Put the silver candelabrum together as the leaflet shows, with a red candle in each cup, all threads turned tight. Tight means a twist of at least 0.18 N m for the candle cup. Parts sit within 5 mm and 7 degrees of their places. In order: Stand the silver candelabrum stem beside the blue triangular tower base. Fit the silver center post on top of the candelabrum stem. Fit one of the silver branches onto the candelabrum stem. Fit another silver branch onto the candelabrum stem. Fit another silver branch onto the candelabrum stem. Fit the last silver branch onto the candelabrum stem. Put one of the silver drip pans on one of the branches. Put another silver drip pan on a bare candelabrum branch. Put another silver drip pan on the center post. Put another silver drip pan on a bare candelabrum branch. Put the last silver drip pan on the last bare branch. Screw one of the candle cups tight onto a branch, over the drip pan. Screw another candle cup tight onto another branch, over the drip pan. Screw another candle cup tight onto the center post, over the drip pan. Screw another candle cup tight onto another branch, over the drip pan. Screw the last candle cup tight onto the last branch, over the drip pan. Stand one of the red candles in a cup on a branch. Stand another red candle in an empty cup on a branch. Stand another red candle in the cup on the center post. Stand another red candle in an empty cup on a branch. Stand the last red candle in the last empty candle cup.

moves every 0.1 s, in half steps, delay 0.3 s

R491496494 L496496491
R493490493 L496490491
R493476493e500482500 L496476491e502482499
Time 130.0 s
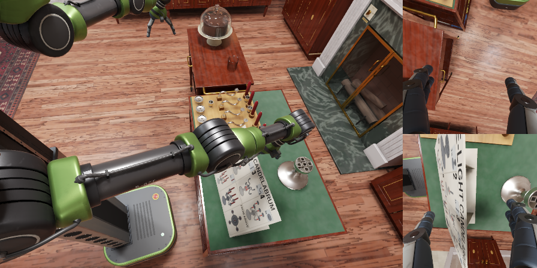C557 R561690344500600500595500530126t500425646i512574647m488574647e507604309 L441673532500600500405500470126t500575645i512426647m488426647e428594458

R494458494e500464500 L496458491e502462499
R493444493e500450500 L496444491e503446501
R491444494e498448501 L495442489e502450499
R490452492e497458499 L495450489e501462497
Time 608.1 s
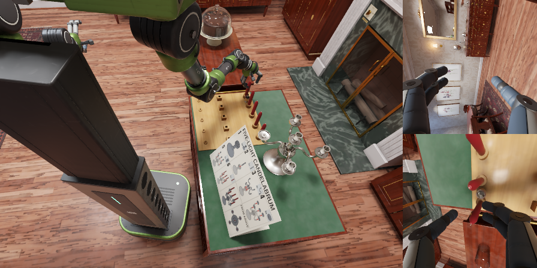C557 R575718480530595506407531481044t500469645i512530646m488530646e500650400 L355649483487518597502598482080t500549646i512452647m488452647e372658353

R499554498e501554502 L498556497e500556500
R499554498e500554500 L498554497e500556500
R499550498e500556500 L498550497e499556503
R499538498e498556497 L499538498e498556508
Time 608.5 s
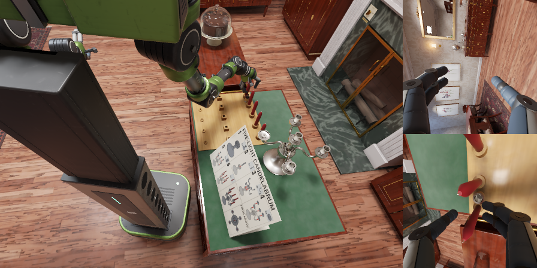C557 R575729480530595506407531481044t500469645i512530646m488530646e500659400 L355659483487518598502598482080t500549646i512452647m488452647e372667352

L499522498
hold
hold
hold
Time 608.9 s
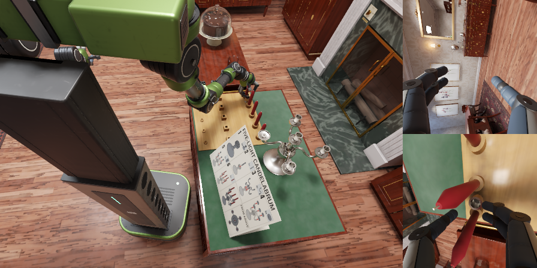C557 R575737480530595506407531481044t500469645i512530646m488530646e500668400 L355667483487518598502598482080t500549646i512452647m488452647e372676353

R499512496
R501526494
R501542494
R499550496
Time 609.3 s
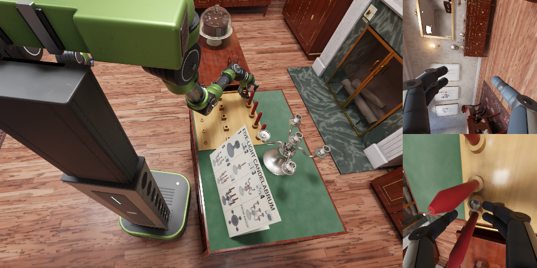C557 R575737480530595506407531481044t500469645i512530646m488530646e500668400 L355668483487518598502598482080t500549646i512452647m488452647e372676353

R498546497
R499534498t500504500i500496500m500496500
R499520498t500505500i500495500
R499512498m500496500
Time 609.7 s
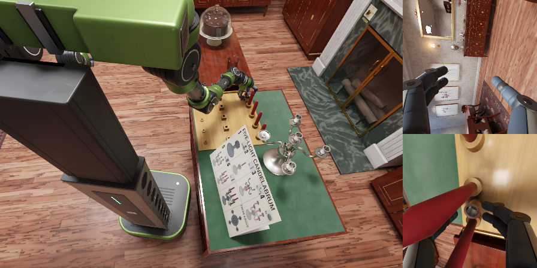C557 R575745479530595506407531481044t500469645i512530646m488530646e501667402 L355668483487518597502598482080t500549646i512452647m488452647e372676353

Rt500505500i500495500m500496500
Rt500505500i500495500m500496500
Ri500495500m500496500
Rt500504500i500495500m500496500
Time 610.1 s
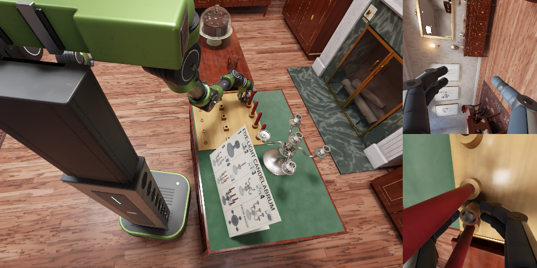C557 R575748479530595506407531481034t500474645i512525646m488525646e502666403 L355668483487518598502598482080t500549646i512452647m488452647e372676353

Rt500505500i500495500m500496500
Rt500501500i500499500m500501500
Rt500505498i500496499m500497499
Rt500511496i500492497m500492498
Rt500515494i500488495m500488496
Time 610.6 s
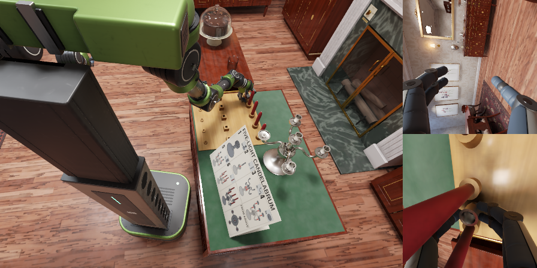C557 R575748479530595506407531481026t500479646i512520647m488522647e502666403 L355668483487518597502598482080t500549646i512452647m488452647e372676353

Rt500513495i500488496
Ri500488496m500488496
hold
hold
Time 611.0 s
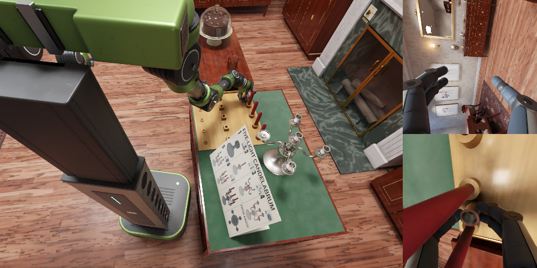C557 R575748479530595506407531481022t500481644i512520646m488521646e502666403 L355668483487518597502598482080t500549646i512452647m488452647e372676353

hold
R501498497
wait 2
R501494497 L499496498
R499482498e500484500 L499484498e499484503
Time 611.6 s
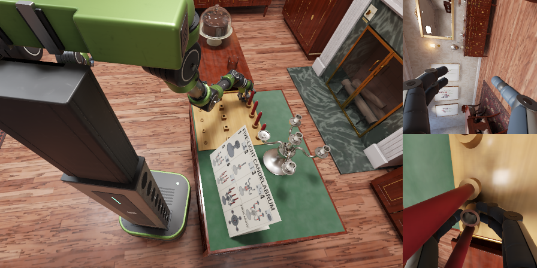C557 R575748479530595506407531481022t500481644i512519646m488521646e502666403 L355668483487518597502598482080t500549646i512452647m488452647e372676353

R499464498e500466500 L499466498e499468503
R499446498e499454498 L499446498e499454503
R498434497e497450495 L498436497e500450507
R498434497e498450497 L498436497e500448507
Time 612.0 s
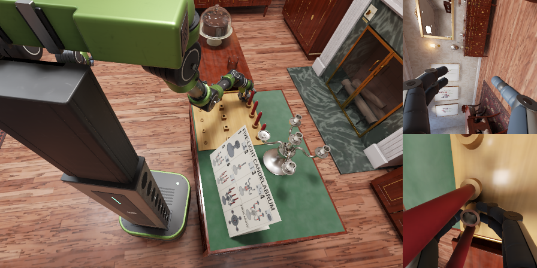C557 R575746479530595506407531481022t500481644i512519646m488521646e502664403 L355666483487518597502598482080t500549646i512452647m488452647e372674353

R499440498e500446500 L498442497e499448503
R499442498e500446500 L499444498e499448503
R499444498e501446502 L499446498e499446503
R499446498e501446502 L499448498e500446500
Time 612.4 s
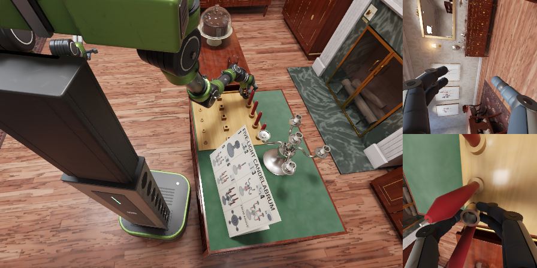C557 R575736479530595506407531481022t500481644i512519646m488521646e502656402 L355656483487518597502598482080t500549646i512452647m488452647e372666354

R499456498e503442505 L499456498e501446497
R499470498e506452508 L498472497e501456494
hold
hold
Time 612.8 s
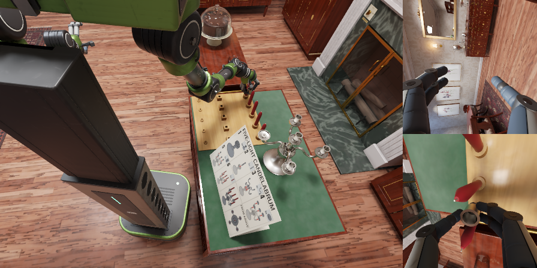C557 R575727479530595506407531481022t500481644i512519646m488521646e502647403 L355647483487518598502598482080t500549646i512452647m488452647e372657354

hold
hold
R493478497
R487460494
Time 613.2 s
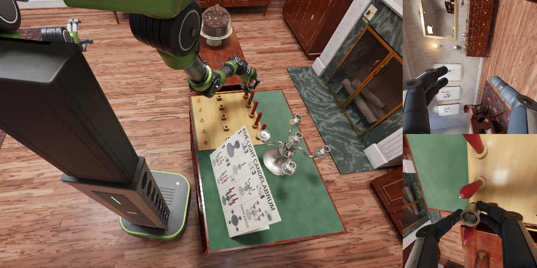C557 R575726479530595506407531481022t500481644i512519646m488521646e502643403 L355646483487518597502598482080t500549646i512452647m488452647e372654353

R476434489
R467420479
R457420450500502500500
R448430419500506500500
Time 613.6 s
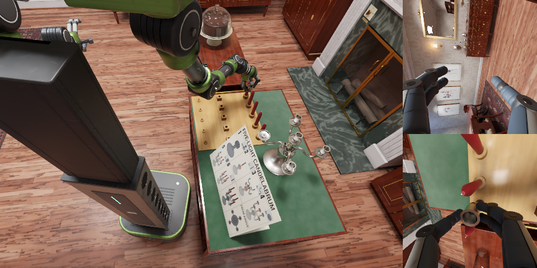C557 R574721478530595506407531481022t500481644i512519646m488521646e500646400 L355646483487518597502598482080t500549646i512452647m488452647e372654353

R451444393499508498500
R458454379499510498500
R476460370499512498500
R491462367499512498500
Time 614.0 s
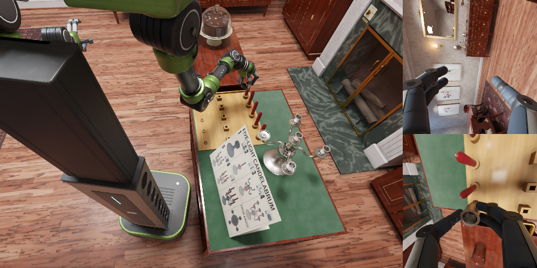C557 R566709468531595506406531483022t500481644i512519646m488521646e491652386 L355646483487518597502598482080t500549646i512452647m488452647e372654353

R505462367499512498500
R512462367499510498500
R518462368499510498500
R522462367499512498500t500511497i500487496m500488496
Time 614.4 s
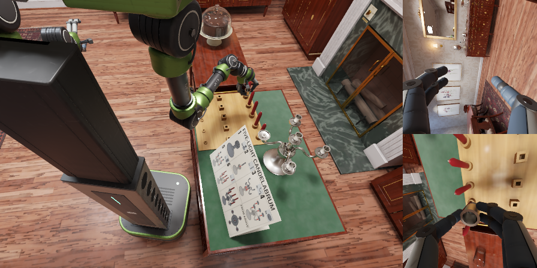C557 R564702447532595504406532489022t500481644i512519646m488521646e483656370 L355646483487518598502598482080t500549646i512452647m488452647e372654353

R528462369499512498500
R531464369499512498500
R531464369499510498500
R531466369499510498500
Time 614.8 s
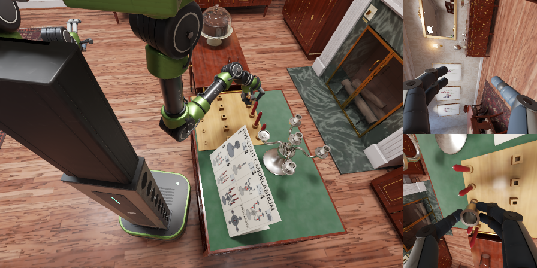C557 R568696425533595502406533495022t500481645i512519646m488520646e475656359 L355646483487518598502598482080t500549646i512452647m488452647e372654353

R528470373499510498500
R527474379498510497500
R524482392498510497500
R517492407
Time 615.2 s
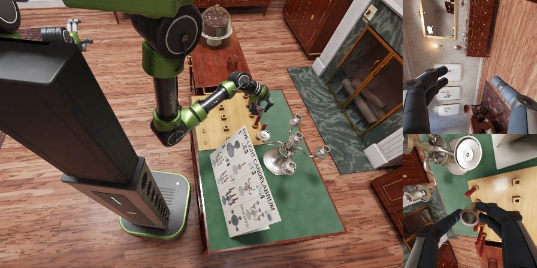C557 R573691404533594500406533500022t500481645i512519646m488520646e468655355 L355646483487518598502598482080t500549646i512452647m488452647e372654353

R511506433499506498500
R503518455
R501518476
hold
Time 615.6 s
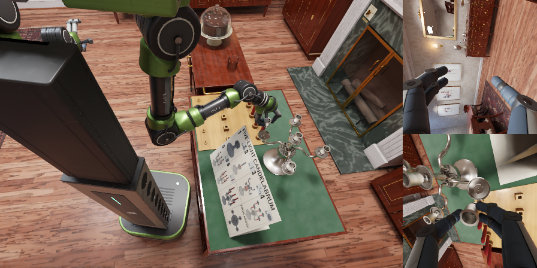C557 R576689388534594498406534504022t500481645i512519646m488520646e463655356 L355645483487518598502598482080t500549646i512452647m488452647e372654353

hold
R499500498
hold
hold
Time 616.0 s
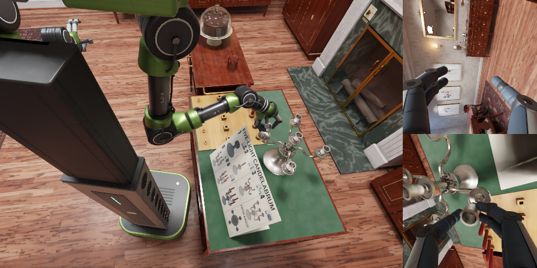C557 R577692385534594497406534505022t500481645i512519646m488520646e461654356 L355646483487518598502598482080t500549646i512452647m488452647e372654353

R496504493499500506500
R493510490501500512500
R495514489502502513500
R495516489501502512500
R496516493
R497516495
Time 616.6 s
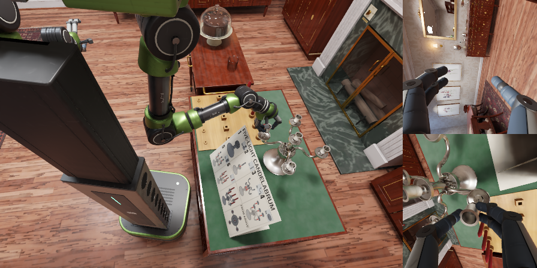C557 R576693384531595497405531505022t500481645i512519646m488520646e462655356 L355646483487518598502598482080t500549646i512452647m488452647e372654353

R498514497
R499514498
R499514498
R500512500
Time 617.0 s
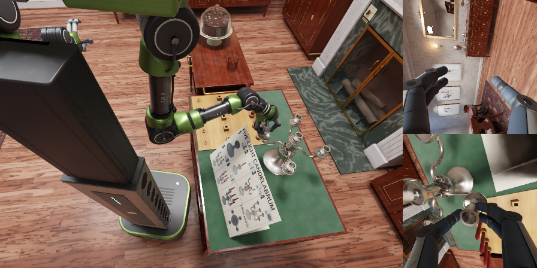C557 R575696383527596497404527506022t500481645i512519646m488520646e463655357 L355645483487518598502598482080t500549646i512452647m488452647e372654353

R499508498
hold
hold
hold
